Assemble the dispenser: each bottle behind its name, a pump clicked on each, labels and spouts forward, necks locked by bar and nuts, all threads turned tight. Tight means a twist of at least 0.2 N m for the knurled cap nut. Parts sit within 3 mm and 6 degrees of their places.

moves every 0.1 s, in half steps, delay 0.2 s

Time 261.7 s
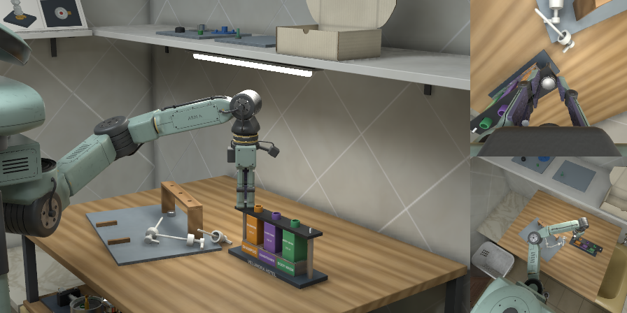C515 R502647687500600500501500600032e417610704

R481466493501480497500
R466462487503462492503e460472509
R451462483506448489503e440466512
R443468482505440487500e433468513
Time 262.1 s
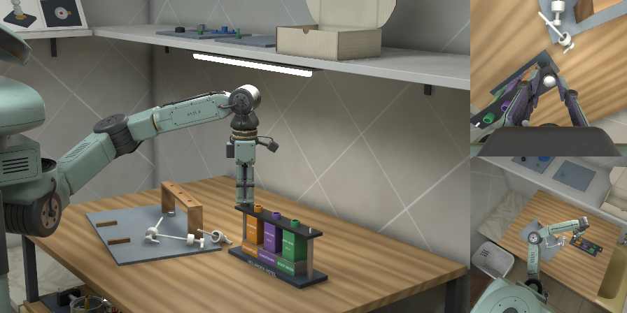C515 R501643686500600500495500600032e416608704

R442478489502436486500e429474512
R442484498501434487500e428478511
R442490507498434486500e423484509
R445498514494436483500e418494508
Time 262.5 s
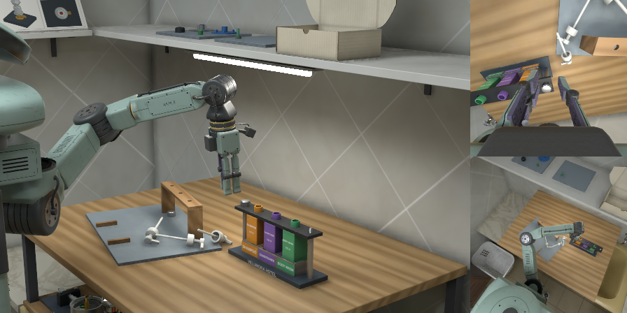C515 R489636683509599506454499589035e402602707

R448508526491436480500e413506511
R449512534490436478500e410514510
R451518542488438479500e408520506
R450522545487438477500e404526502
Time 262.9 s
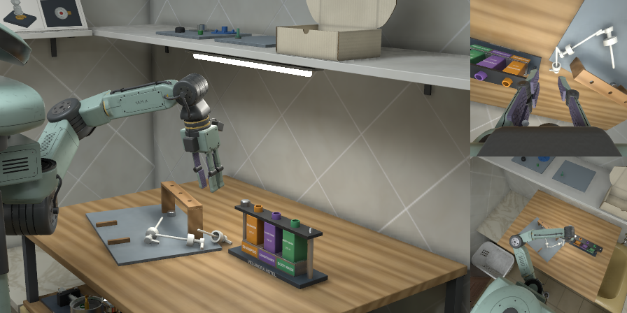C515 R477635686519598510419510558035e384600709

R451524546487438475500e406530496
R452524548487438475500e406532492
R452524548487440477500e413530487
R453524546487440477500e417528481
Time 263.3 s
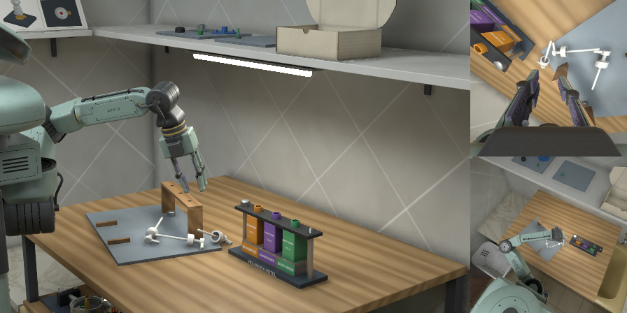C515 R467640695531594513405529514035e364605710

R453524546489438476500
R452522548489438476500
R451522546487440477500
R449524547487440475500e433528469
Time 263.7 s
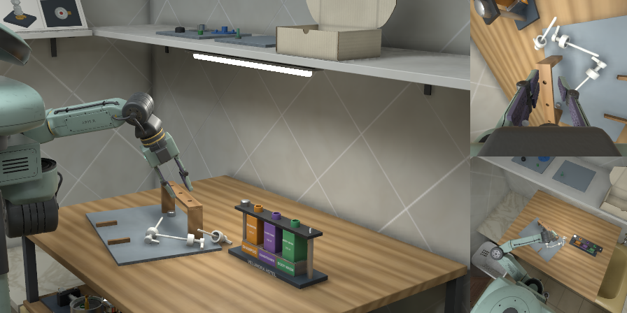C515 R457645705540589521416545469035e346612706

R452524548488438474500e437524467
R453524547489438476500e447526471
R459526549486438473500e458534475
R468526552485442472500e465538481
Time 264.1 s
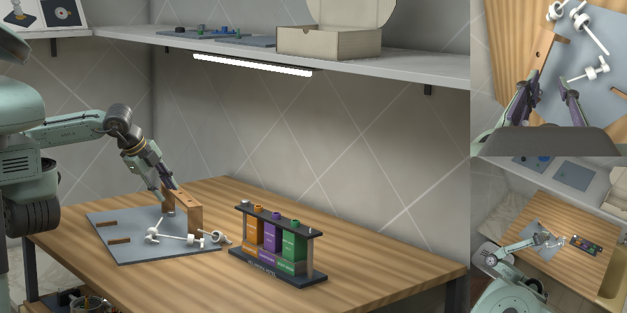C515 R446649715544584532448553433035e331618700

R476526555484444470500e476540487
R485528555483444468500
R498530558483446466500
R507530558482448464500
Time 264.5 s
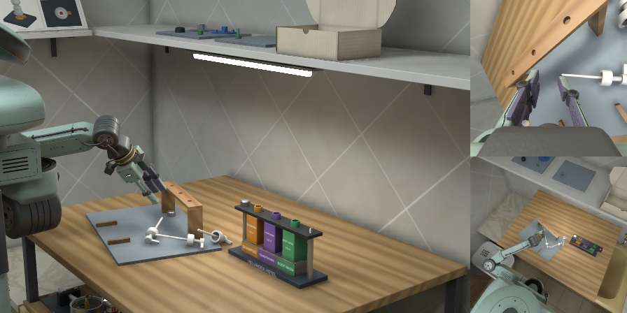C515 R439655726545579542493550414035e323627695

R515530557481450463500
R518528554484456464500e517558508
R516520541488468473500
R512512526492480482500
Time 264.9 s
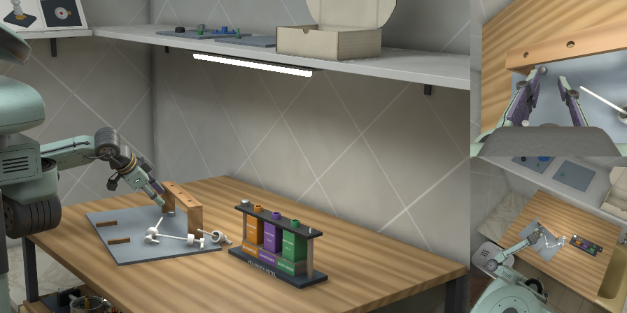C515 R440662739547573549538533414035e324639696

R505504511499490492500
hold
hold
R500500500500500500500
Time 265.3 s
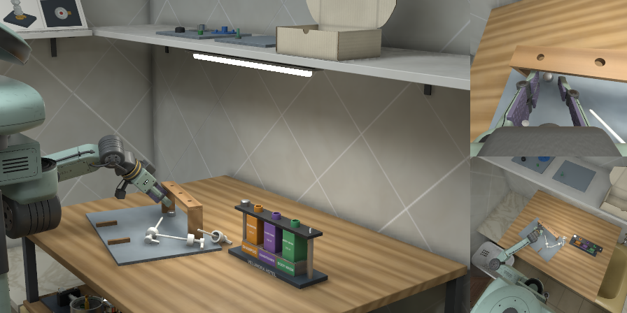C515 R442665745549570553557521420035e327646697

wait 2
R503506503
R508512507
R514520516
R521528521
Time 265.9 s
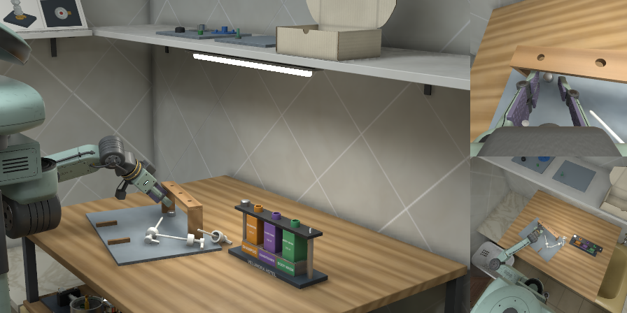C515 R443665745549569553557521421035e327647697

R522532525
R521532523
R516524517
R509514511e509500505
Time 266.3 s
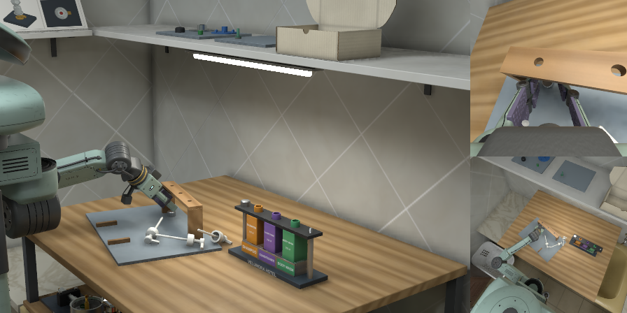C515 R446670750549569553557521420035e331650699

R505506506
R501502502
hold
R500500500500500500479
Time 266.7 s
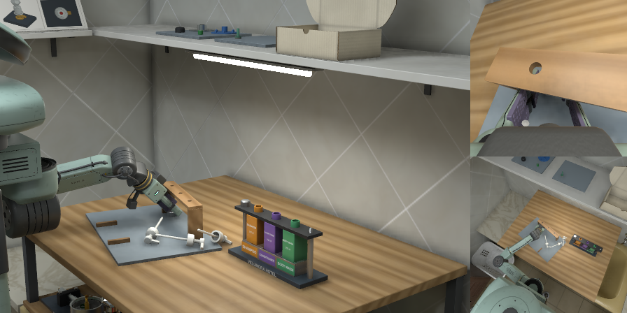C515 R449674752549569553557521420035e333651701

R500500500
hold
hold
hold
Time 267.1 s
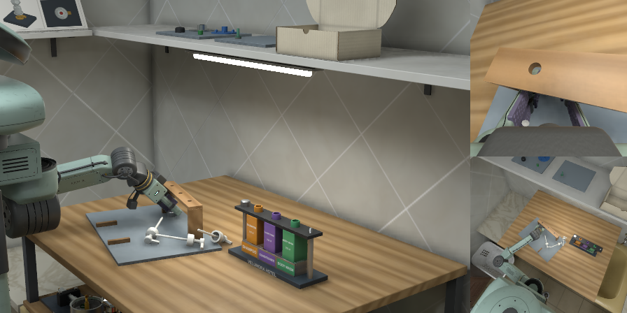C515 R449674752549569553557521420027e333651701

hold
hold
hold
hold
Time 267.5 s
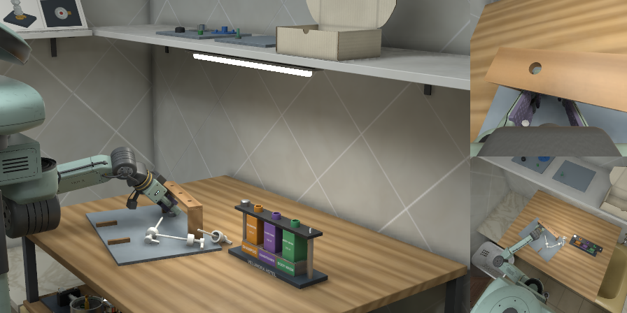C515 R449674752549569553557521420024e333651701

hold
R496496495
R486494489
R473492479
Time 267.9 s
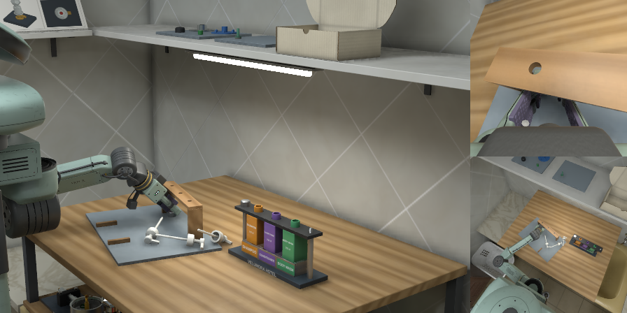C515 R449674752549569553557521420023e333651701

R462492473
R457496467
R456500465e456500465
R463504473
